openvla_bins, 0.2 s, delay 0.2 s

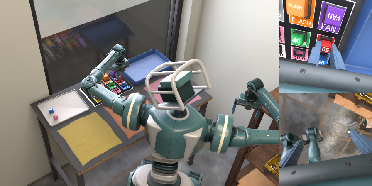R 564 112 1824, -3 71 70, 95 24 -20, 110. L -125 -102 2144, -3 71 70, 81 -40 43, 22. Base. Camera 1493, 3 -71 -70

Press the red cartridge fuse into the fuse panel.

128 128 128 128 128 128 255 128 130 130 128 128 128 0 128 128 128
